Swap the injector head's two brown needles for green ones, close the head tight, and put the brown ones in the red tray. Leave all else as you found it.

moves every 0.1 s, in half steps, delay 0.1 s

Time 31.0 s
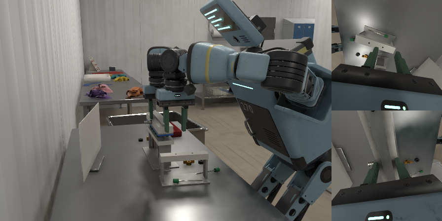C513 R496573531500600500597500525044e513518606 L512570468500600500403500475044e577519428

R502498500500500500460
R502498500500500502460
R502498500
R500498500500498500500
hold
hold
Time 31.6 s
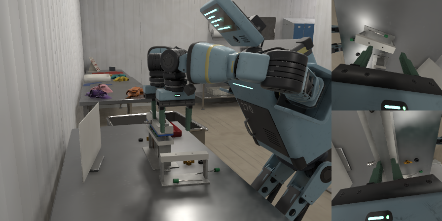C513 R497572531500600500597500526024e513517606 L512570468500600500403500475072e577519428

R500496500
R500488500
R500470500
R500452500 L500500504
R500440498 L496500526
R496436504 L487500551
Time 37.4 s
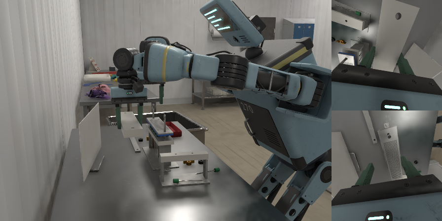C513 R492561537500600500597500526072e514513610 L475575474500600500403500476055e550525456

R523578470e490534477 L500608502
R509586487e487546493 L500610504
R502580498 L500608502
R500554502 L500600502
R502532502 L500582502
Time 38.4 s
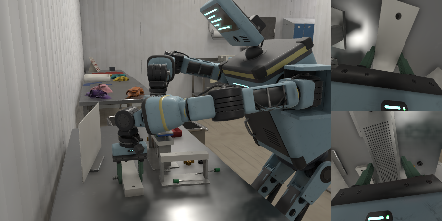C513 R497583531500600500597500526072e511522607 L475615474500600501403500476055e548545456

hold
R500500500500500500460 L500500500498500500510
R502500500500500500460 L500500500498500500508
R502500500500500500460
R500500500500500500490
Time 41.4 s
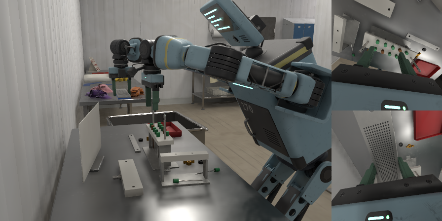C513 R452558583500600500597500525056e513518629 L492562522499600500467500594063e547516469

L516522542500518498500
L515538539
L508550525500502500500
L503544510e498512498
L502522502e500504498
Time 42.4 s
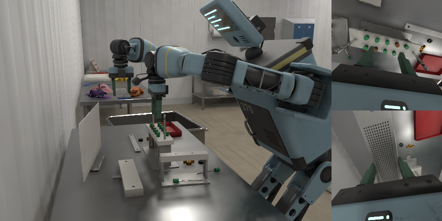C513 R452558583499600500597501526056e513518629 L494572529500600500475500597063e545521472

L526508476
L533512471500502500500
L530516475
L524530482
L515542487500500498500
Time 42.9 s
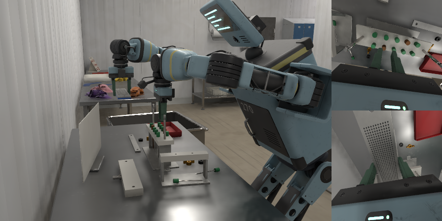C513 R452558583499600500597501526056e513518629 L502576524499600500476500597023e548522462

L507544493
L502538498
L500532500
L500526500
L500514500
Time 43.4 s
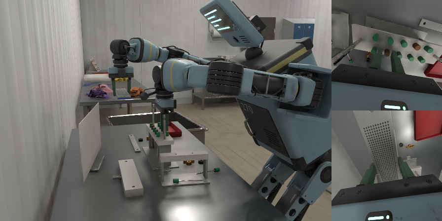C513 R452558583500600500597501526056e513518629 L502586523500600500475500597023e548527461

hold
hold
hold
L500500500500500500487
hold
hold
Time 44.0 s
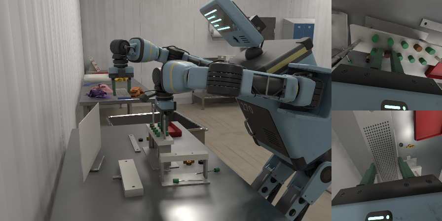C513 R452558583499600500597501526056e513518629 L502587523500600500475500597013e547528461

hold
L502496500500500500497
L502490500500500500497
L500476500500500500497
L500460500500500500497
L502442500500500500497e506466505
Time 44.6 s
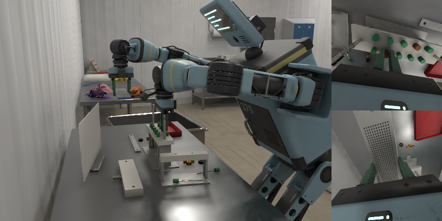C513 R452558583500600500597501526056e513518629 L502583523500600500475500597013e548525461

L502428500500500500497e507458507
L502422500500500500497
L502426500
L508434505500500502500
L523448512500500504497
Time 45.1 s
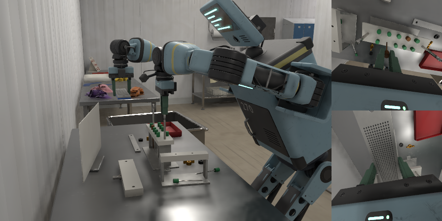C513 R452558583500600500597501526056e513518629 L503564523500600500475500597013e550515463

L544466522497500510497
L565486534497500514497
L575510541497500516497e512476497
L575528541494500518497
L557554531494500520497
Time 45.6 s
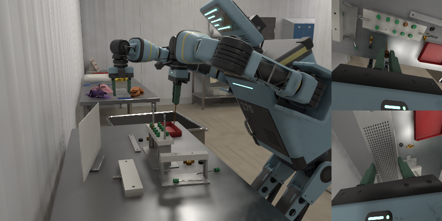C513 R452558583500600500597500526056e513518629 L517560531488599497475500597013e553509462

L533580517494500522497
L511596507496500522497
L500598502496500520497
L496596500497500516497e483530513
L496588498497500514497e483534515
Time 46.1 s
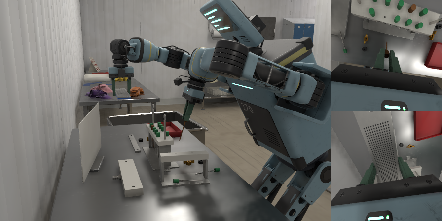C513 R452558583500600500597501526056e513518629 L523583535469595492475500597013e549516464

L508572501497500506497e483536511
L526552506503500492497e490530505
L539540510506500480497
L545544508506500474505
L539544510506500472500
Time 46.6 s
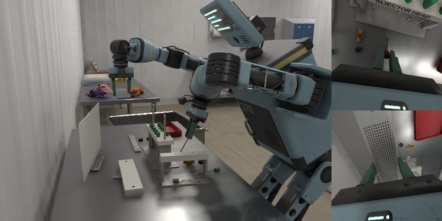C513 R452558583500600500597500526056e513518629 L529599536474596494475499597013e546524466

L535548509507500470500
L530550507506500472500
L524550504506500474500
L516544503506500480500
L510534503
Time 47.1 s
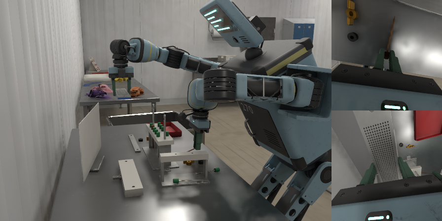C513 R452558583499600500597501526056e513518629 L537612538497600500475500597014e545536464

L506522501
hold
L500502500
hold
hold
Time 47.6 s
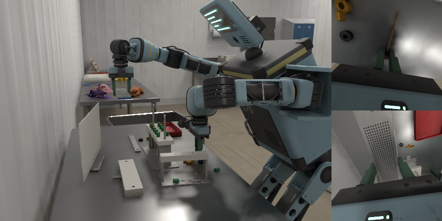C513 R452558583500600500597501526056e513518629 L538615538500600500475499597013e545538465

L500500500
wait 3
L500500500500500500510
L500500500500500500507
hold
hold
L500488500
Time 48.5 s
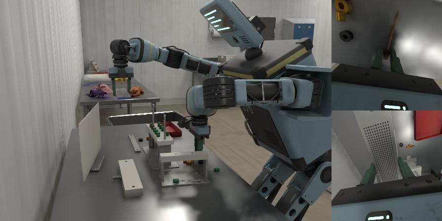C513 R452558583500600500597501526056e513518629 L538615538500600500475500597020e545538465

L500458500
L500428500500496500500
L502408500500494500500
L502400498500494500500
L503398490500492500500e519436488
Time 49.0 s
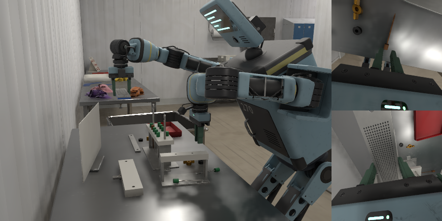C513 R452558583500600500597501526056e513518629 L538596538499600501472499596020e547528462

L508406475500490498500
L517426449500490498500
L521448424500490500500
L524474408500490500500
L527492400498492500500e564504411
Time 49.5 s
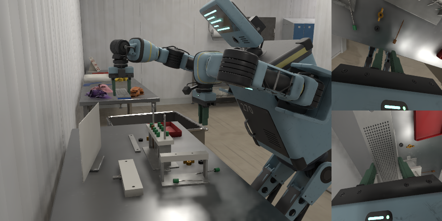C513 R452558583499600500597501526056e513518629 L542579523500600501463499593020e558519447

L527500400498492500500e572506414
L527506400500492500500e580514419
L525520404500490498500e581528421
L521542418500490500500e570540438
L513570447498490500500e540544461
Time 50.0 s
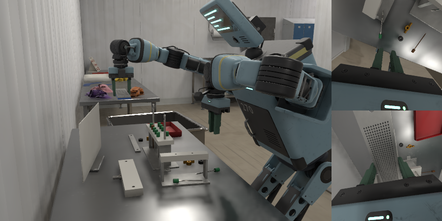C513 R452558583499600500597501526056e513518629 L549583497500600501455499590020e578525426

L506586474498492500500e512544483
L503576492
L502554498500496500500
L500524500
L500506500
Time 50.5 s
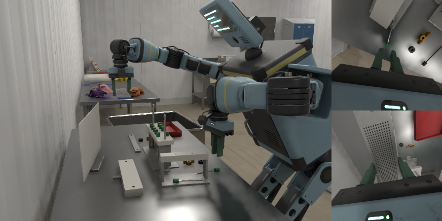C513 R452558583500600500597501526056e513518629 L550600494500600500451500587020e579534423

hold
hold
L500522502500502500506
L502544502
L502550502500502500500
L500542502
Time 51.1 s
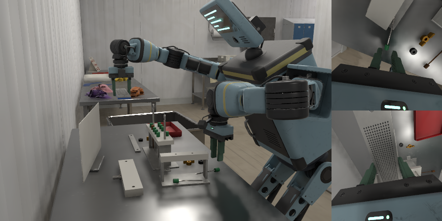C513 R452558583500600500597501526056e513518629 L550606494500600500452500588026e578538424

L500534502
L500526500e496510504
L500522500e496506504
L502522500
L502514500
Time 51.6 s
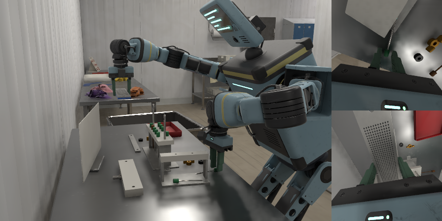C513 R452558583500600500597501526056e513518629 L550614494500600500452500588026e577541424

hold
hold
hold
L500500500498500500485
hold
hold
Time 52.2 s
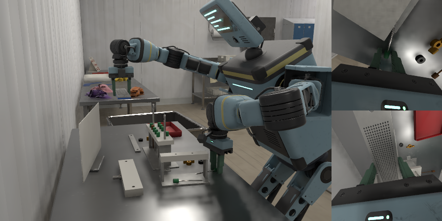C513 R452558583499600500597501526056e513518629 L550615494500600500452500588017e576542425

hold
L502490500500500500497
L502476500500500500497
L500452500500500500497
L500424500502500500497
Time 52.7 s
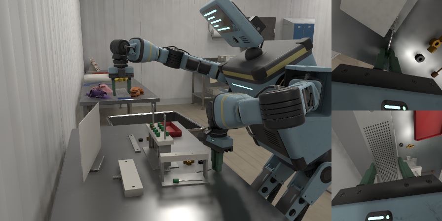C513 R452558583500600500597501526056e513518629 L550612494500600499452500588013e577539424

L500402498500502500497e514446495
Re500500500 L502394500500502498500e514440499
L502394502500504496500e514440499
L504394500503508494500
L493398507503508492500
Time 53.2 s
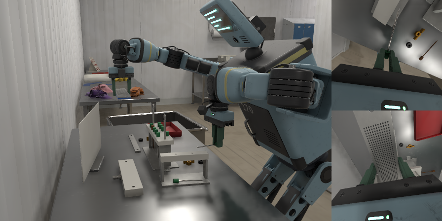C513 R452558583500600500597500526056e513518629 L550585494501600500455500589013e581524424

L478404518503508492500
L459422536503510492500
L439450553503512490500e437468559
L424472562503512490500e425478572
L418482563503510492500e427486576
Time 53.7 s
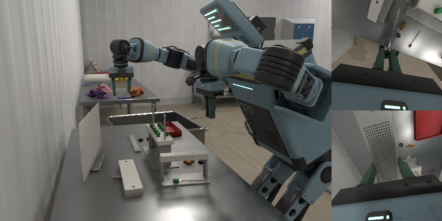C513 R452558583499600500597501526056e513518629 L540565503509600503463501593013e569516436

L418484565503510492500
L418484565503510494500
L420486565503510494500
L424486562503510494500
L441488553505508488500
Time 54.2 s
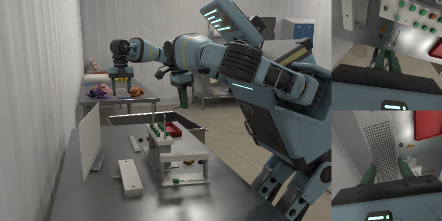C513 R452558583499600500597501526056e513518629 L518560520518598504472501596013e552515459

L468492541508506479500
L495498530509502471500
L516502522507500466500e485516533
L530504519507500466500e494504520
L539506516509500467500e495510508
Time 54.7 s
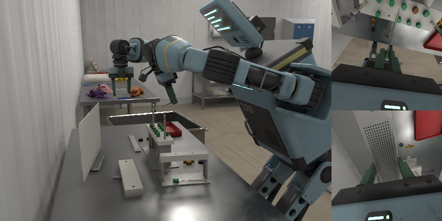C513 R452558583500600500597500526056e513519629 L514559530541591510476500597013e546519471

L541508512509500465500e494524501
L539512510509500463500e490536503
L533516509509500467500e490536503
L528522506507500470500
L520540504504500478500
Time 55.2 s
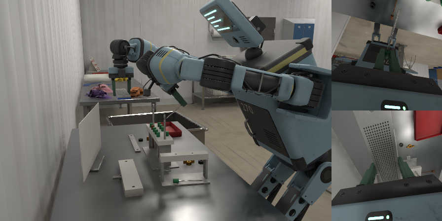C513 R452558583500600500597500525056e513519629 L524562533567572517476500597013e543527472

L510564503503500490500
L500580500
L492582497e498538500
L480564494
L465534491
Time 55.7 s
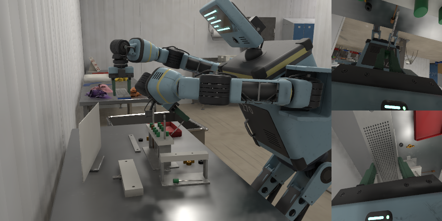C513 R452558583499600500597501526056e513518629 L525580533572567518476500597013e542538472

L461510490497500508500
L470494493494500522500
L478484494493500534500
L482482494491500537500
L482480494491500537505
